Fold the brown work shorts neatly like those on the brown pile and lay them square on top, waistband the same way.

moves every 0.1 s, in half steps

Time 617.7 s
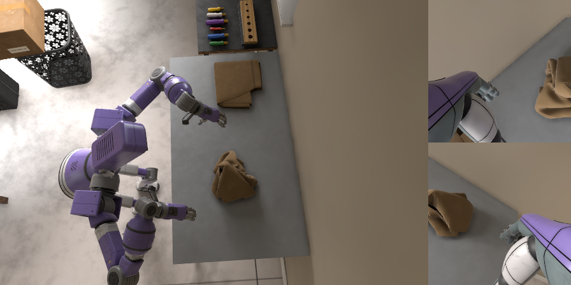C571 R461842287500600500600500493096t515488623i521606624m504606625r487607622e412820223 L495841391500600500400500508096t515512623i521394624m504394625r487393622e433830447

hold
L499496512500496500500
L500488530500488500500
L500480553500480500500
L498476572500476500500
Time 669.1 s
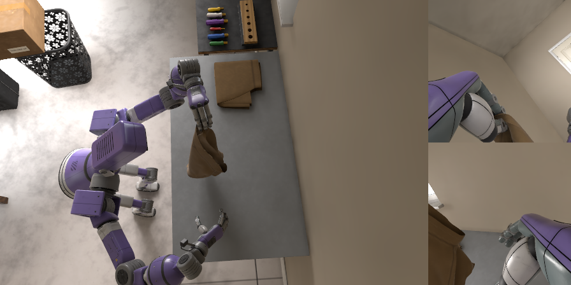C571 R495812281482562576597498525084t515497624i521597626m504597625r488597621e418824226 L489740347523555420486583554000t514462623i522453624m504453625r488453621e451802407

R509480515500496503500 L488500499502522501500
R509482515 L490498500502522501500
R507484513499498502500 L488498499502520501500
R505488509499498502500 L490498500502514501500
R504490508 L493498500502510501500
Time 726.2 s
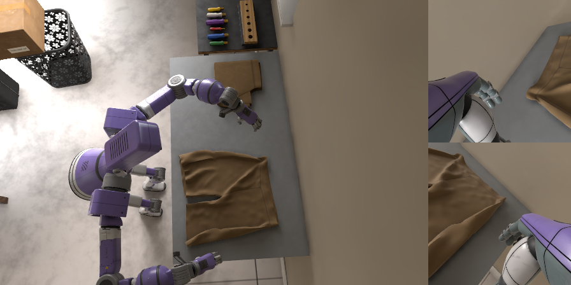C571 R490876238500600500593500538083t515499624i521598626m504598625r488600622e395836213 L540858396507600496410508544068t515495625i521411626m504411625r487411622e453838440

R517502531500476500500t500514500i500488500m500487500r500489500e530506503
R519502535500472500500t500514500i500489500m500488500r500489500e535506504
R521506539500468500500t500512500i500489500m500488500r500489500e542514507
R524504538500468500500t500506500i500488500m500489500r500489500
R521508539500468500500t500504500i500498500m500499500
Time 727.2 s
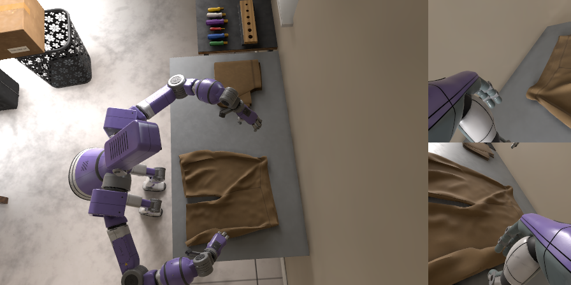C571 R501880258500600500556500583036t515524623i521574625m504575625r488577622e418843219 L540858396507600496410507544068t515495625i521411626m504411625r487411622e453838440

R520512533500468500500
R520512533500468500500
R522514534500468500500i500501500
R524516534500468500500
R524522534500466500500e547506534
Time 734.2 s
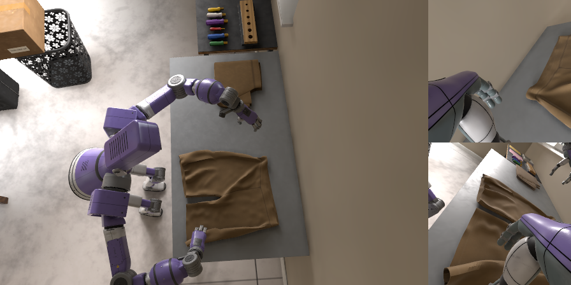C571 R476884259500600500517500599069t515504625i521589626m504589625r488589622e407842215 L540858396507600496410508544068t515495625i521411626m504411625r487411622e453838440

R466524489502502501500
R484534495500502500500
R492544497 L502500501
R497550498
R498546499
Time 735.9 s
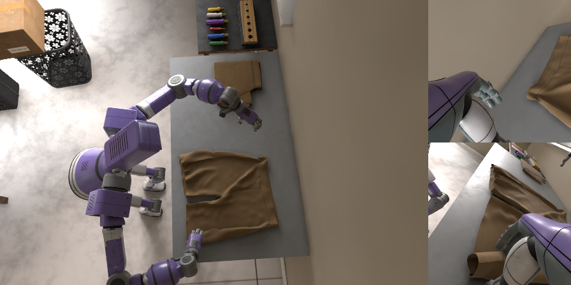C571 R473900258500600500518500598053t515511625i521579626m504580625r488581622e402843214 L540858396507600496410508544068t515495625i521411626m504411625r487411622e453838440

Rt500504500i500495500m500495500r500495500
Rt500504500i500495500m500495500r500495500
Rt500504500i500495500m500495500r500495500
Rt500505500i500494500m500495500r500494500
Rt500505500i500494500m500495500r500494500
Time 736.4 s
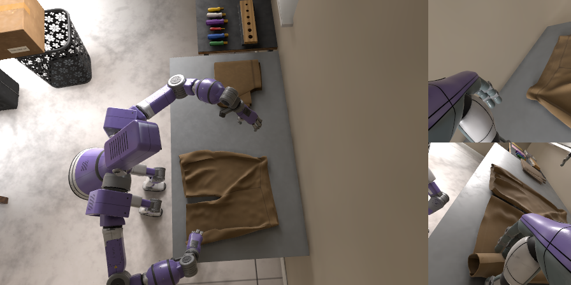C571 R473900258500600500518500598039t515517625i521571626m504572625r488573622e402843214 L540858396507600496410508544068t515495625i521411626m504411625r487411622e453838440

Rt500505500i500494500m500495500r500494500
Rt500505500i500494500m500495500r500494500
Rt500505500i500494500m500495500r500494500
Rt500506500i500494500m500495500r500494500
Rt500506500i500494500m500494500r500494500
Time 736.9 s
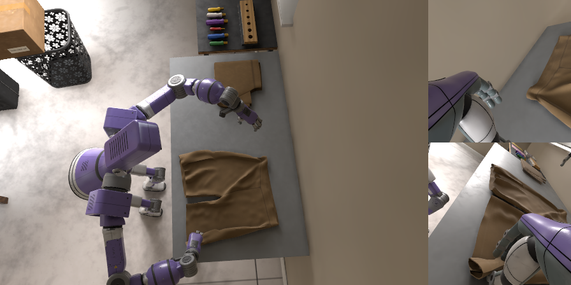C571 R473900258500600500518500598022t515525625i521561626m504564626r488563622e402843214 L540858396507600496410508544068t515495625i521411626m504411625r487411622e453838440

Rt500506500i500494500m500494500r500494500
Rt500506500i500494500m500494500r500494500
Rt500506500i500493500m500494500r500494499
Rt500506499i500493499m500494499r500494499
Rt500507499i500492498m500494499r500494500
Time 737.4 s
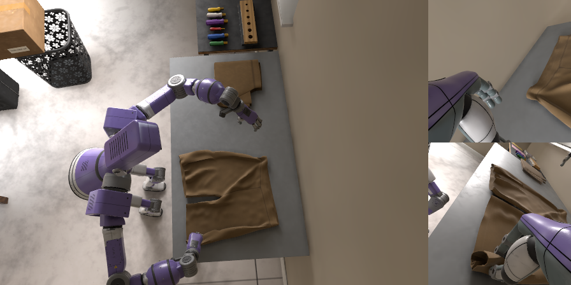C571 R473900258500600500518500598005t515534625i521552626m504555626r488553621e402843214 L540858396507600496410508544068t515495625i521411626m504411625r487411622e453838440

Rm500494499
Rt500506500m500495500r500495500
Rt500502500m500494500
Rt500513496i499492497m500496498
Rt503531487i497483492m501491495
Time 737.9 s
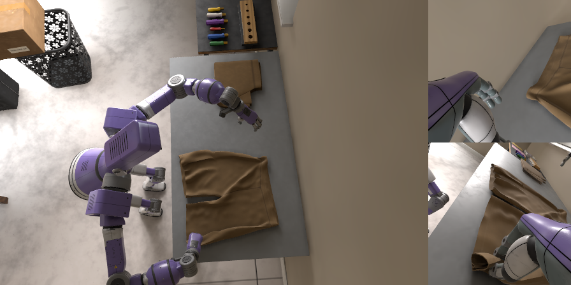C571 R473900258500600500518500598001t515534626i522549625m504550627r487547622e402843214 L540858396507600496410508544068t515495625i521411626m504411625r487411622e453838440

Rt506545475i496475486m502487491
Rt506547472i495473484m502485491
hold
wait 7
R498490499503500500500
R498478496506498499500
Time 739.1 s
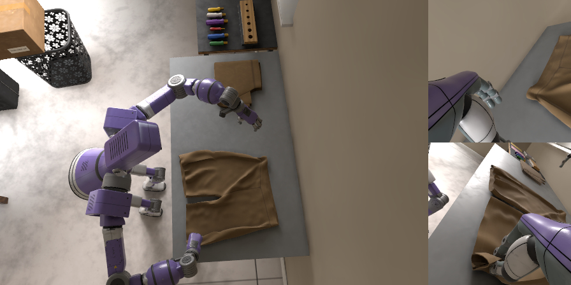C571 R472899257500600501518499598000t516537625i522549625m503550626r487547622e401843214 L540858396507600496410507544068t515495625i521411626m504411625r487411622e453838440

R498468493508496499500
R496466492508496499500
R495468491510494500500
R496470489511494499500
R497476488511492499500
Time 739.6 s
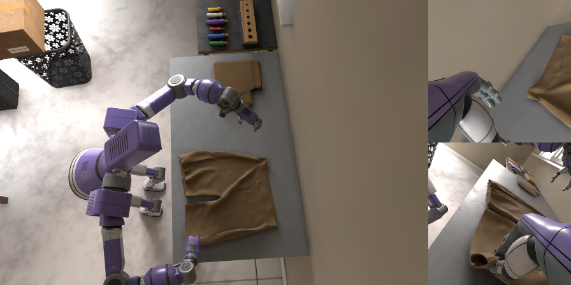C571 R472890255501599510513490599000t516538624i522550626m504548625r487547622e400841214 L540858396507600496410508544068t515495625i521411626m504411625r487411622e453838440

R497482485513492500500
R498486483513492500500
R496488482511490499500
R496490482510490500500
R498492483510492500500
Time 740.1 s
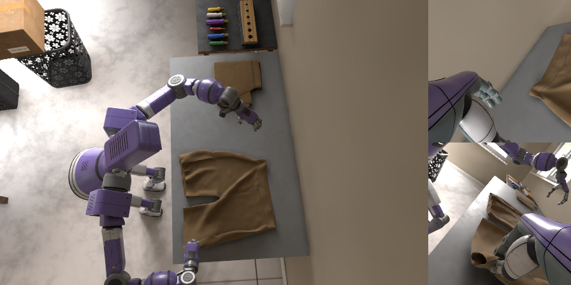C571 R471886251501598521504479598000t515538624i522550626m504548625r488547622e401841214 L540858396507600496410508544068t515495625i521411626m504411625r487411622e453838440

R498496486507494500500
R497500490506496499500
R499500494
Re498492499
hold
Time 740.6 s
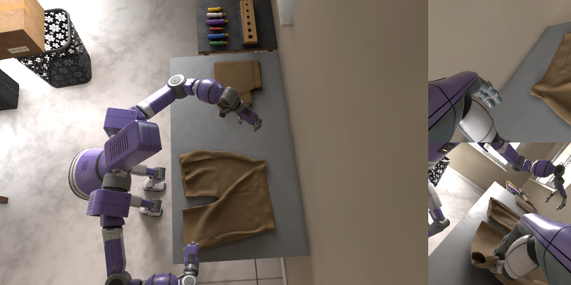C571 R470886249500597525502475597000t515538624i522550626m504548625r488546622e401841214 L540858396507600496410507544068t515495625i521411626m504411625r487411622e453838440

hold
hold
hold
hold
R502496501506500499500
R504494501511502499500
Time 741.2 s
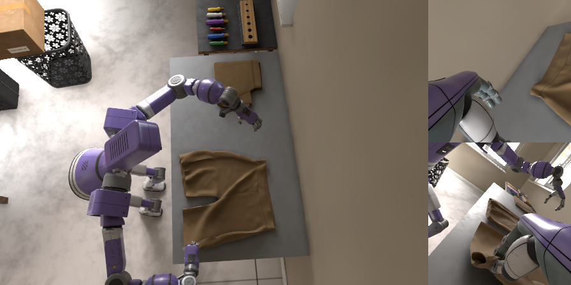C571 R471886250501596527502473596000t515539624i522550626m504548625r488547622e401841214 L540858396507600496410508544068t515495625i521411626m504411625r487411622e453838440

R504492501517502498500i495471484
R506488502521504499500
R508486503526504500500
R509486505528504499500
R509486505530504498500
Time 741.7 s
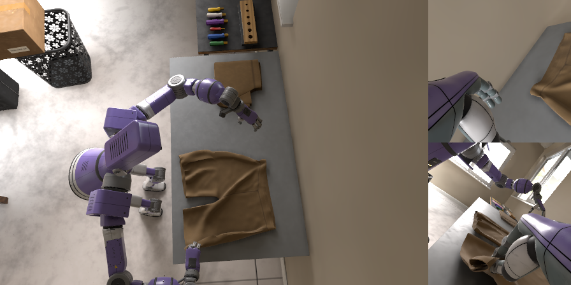C571 R473882251503588548505452588000t515539624i522550626m504548625r488547622e402843215 L540858396507600496410508544068t515495625i521411626m504411625r487411622e453838440

R509486505530506498500
R509486505530506498500
R508488506530504498500
R508488506527504498500
R508486506528504499500e504538508
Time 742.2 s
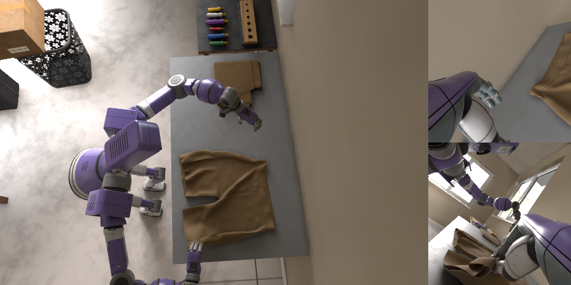C571 R475877253508572569507431572000t515539624i522550626m504548625r488547622e404846215 L540858396507600496410508544068t515495625i521411626m504411625r487411622e453838440

R508488506527504498500e500556513
R506492502524504498500e497554513
R506492502520504497500e501542511
R505494504516502499500e501534511
hold
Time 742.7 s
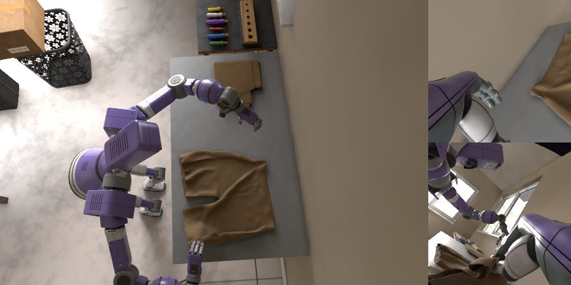C571 R477875255510558581508418557000t515539624i522550626m504548625r488547622e404858218 L540858396507600496410508544068t515495625i521411626m504411625r487411622e453838440

hold
hold
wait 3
R498502499496500499500
R497504500492500501500
R497506500486498502500e497502500
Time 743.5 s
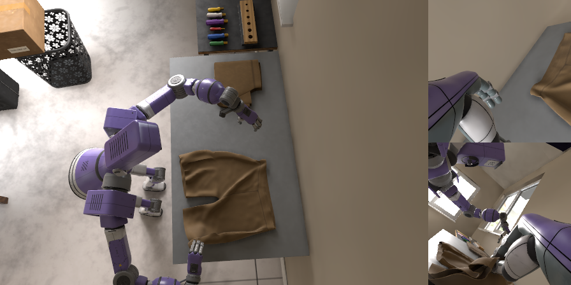C571 R477876255510561578508421561000t515539624i522550626m504548625r488547622e404858218 L540858396507600496410508544068t515495625i521411626m504411625r487411622e453838440

R496510499482496501500e498508503
R494514498478498503500e497504500
R494516498475498503500
R496516499475496503500
R496518499473496502500
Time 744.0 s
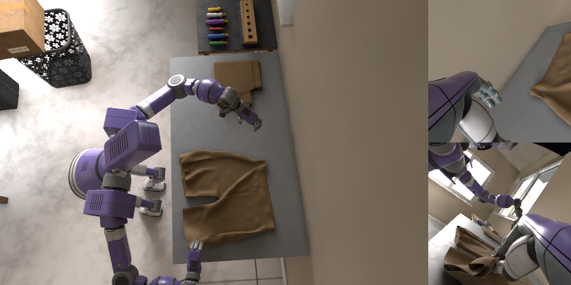C571 R475880254507576565508434575000t515539624i522550626m504548625r488547622e403858218 L540858396507600496410508544068t515495625i521411626m504411625r487411622e453838440

R494520498474496500500
R492522497476496502500
R494522498475498503500
R496522499473498502500
R495524496474496500500
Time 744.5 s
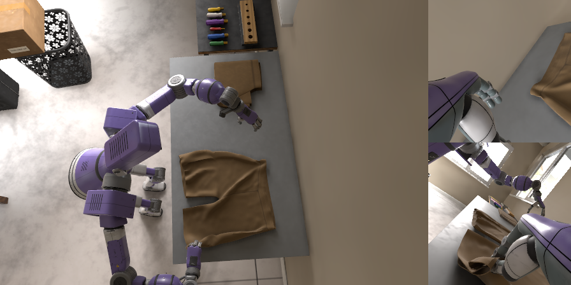C571 R473887253503590543506457590000t515539624i522550626m504548625r488547622e402855217 L540858396507600496410507544068t515495625i521411626m504411625r487411622e453838440

R495526496474496500500
R495528496476498502500
R495530496476498502500
R494530495476498502500
R495526496477498500500
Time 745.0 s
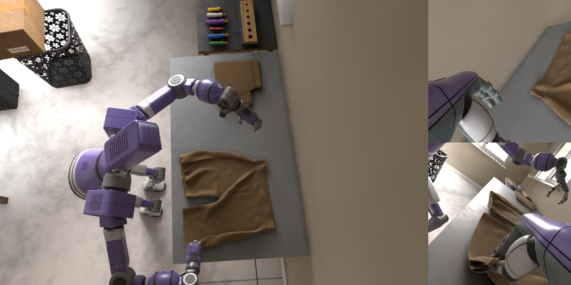C571 R472895251501598522504478597000t515539624i522550626m504548625r488547622e402853216 L540858396507600496410507544068t515495625i521411626m504411625r487411622e453838440

R495522496482498501500t507543474
R497516498487500500500
hold
R500502500
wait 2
Rt506538478i496476487m501491494r500503501
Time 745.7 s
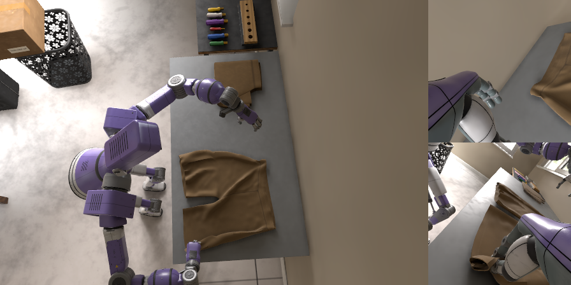C571 R472898250501599515504485599000t515539624i522550626m504548625r488547622e401852216 L540858396507600496410508544068t515495625i521411626m504411625r487411622e453838440

Rt503516492i498495497m500506499r500509500
Rt501488500i500518501m499523501r498528502
Rt501477501i499523500m501527502r499523501
Rt501472502i499523499m502520501r501518499
Rt500485501r501508498
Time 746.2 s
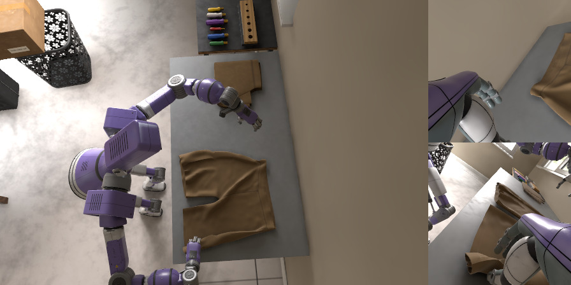C571 R472898250501599515504485599038t515521624i521573626m503574626r487573623e401853216 L540858396507600496410508544068t515495625i521411626m504411625r487411622e453838440

Rt500496500i500505499
hold
Ri500499501
hold
Ri500499500
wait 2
R500482500497498500500t500496500i500505500m500505500r500504500
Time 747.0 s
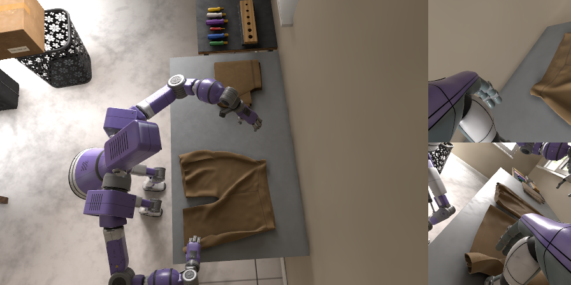C571 R472898250501599515504485599045t515517624i521576625m504577626r487577621e401853216 L540858396507600496410508544068t515495625i521411626m504411625r487411622e453838440

R502460501494498501500t500490500i500510500m500510500r500510500
R504442501492500501500t500485500i500515500m500514500r500515500
R508440503490500503500t500483500i500517500m500516500r500516500
R516456505489500501500t500483499i500517499m500517499r500515500
R528478506489502501500t500486498i500512498m500514499r500513500
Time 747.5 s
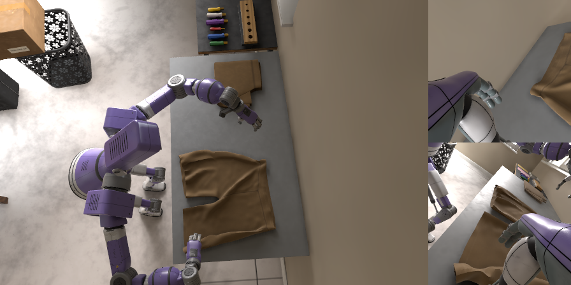C571 R474885251500600507503493600088t515496625i521599625m504598626r487598622e405851217 L540858396507600496410508544068t515495625i521411626m504411625r487411622e453838440

R548492509492504501500i500507499e552514517
R568496517492504501500r500504500
R586498523490504500500
R592500525490504500500
R590500524490504500500
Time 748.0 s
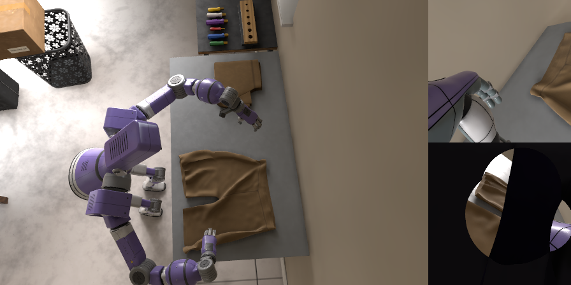C571 R492884255499600499507502600096t515488623i521606624m504606625r487607622e425855225 L540858396507600496410507544068t515495625i521411626m504411625r487411622e453838440

R583502521490502500500
R572512518491502498500
R560524514493504500500
R545528510
R532524507497502498500
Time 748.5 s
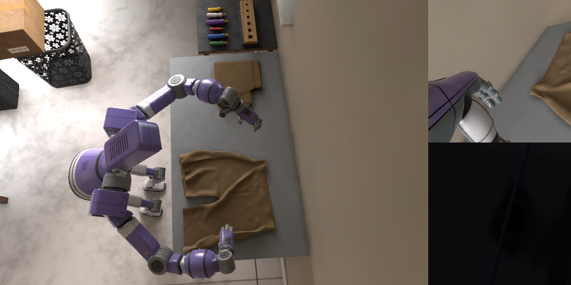C571 R510888259498600492509508599096t515488623i521606624m504606625r487607622e442854238 L540858396507600496410507544068t515495625i521411626m504411625r487411622e453838440

R518514503
R507504500
R500500500498500499500
R500500500
hold
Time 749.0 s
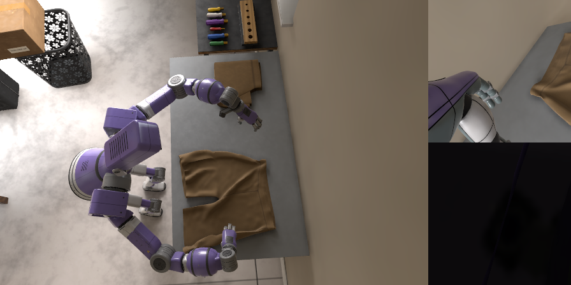C571 R512889259499600491510509599096t515488623i521606624m504606625r487607622e443854239 L540858396507600496410508544068t515495625i521411626m504411625r487411622e453838440

hold
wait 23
Re499486492
Re494476485
Re495468484
Re497464485
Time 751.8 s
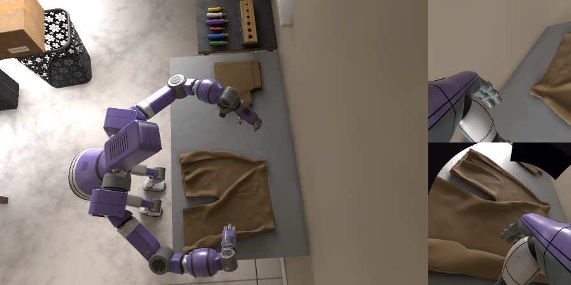C571 R512889259499600490510510599096t515488623i521606624m504606625r487607622e443850237 L540858396507600496410508544068t515495625i521411626m504411625r487411622e453838440

Re497466488
Re496470489
Re499470492
Re498470493
Re499466494
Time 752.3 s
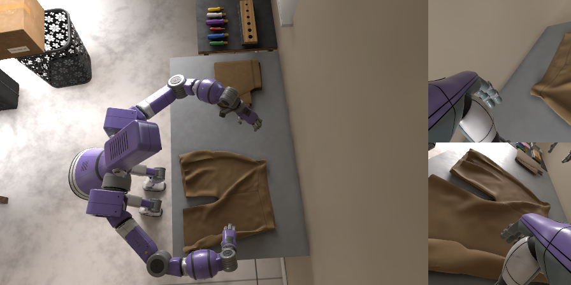C571 R512889259499600491510509599096t515488623i521606624m504606625r487607622e442841234 L540858396507600496410508544068t515495625i521411626m504411625r487411622e453838440

Re502466497
Re501472498
hold
hold
hold
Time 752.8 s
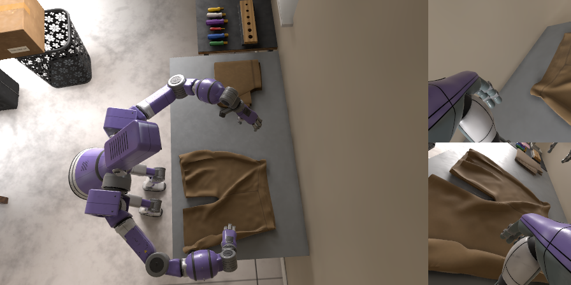C571 R512889259499600491510509599096t515488623i521606624m504606625r487607622e442836234 L540858396507600496410508544068t515495625i521411626m504411625r487411622e453838440

R500516500
R500532500
R500538500
R501534498501500498500
R501522498
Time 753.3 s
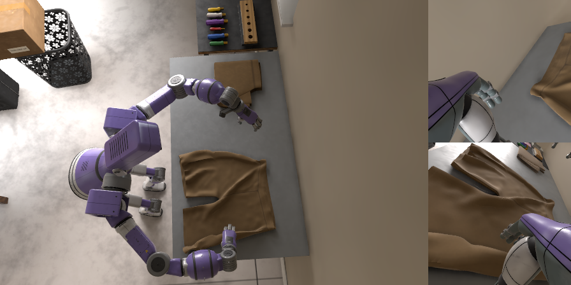C571 R512896259499600491510509599096t515488623i521606624m504606625r487607622e442839234 L540858396507600496410507544068t515495625i521411626m504411625r487411622e453838440

hold
hold
hold
R500502500
hold
R498504499
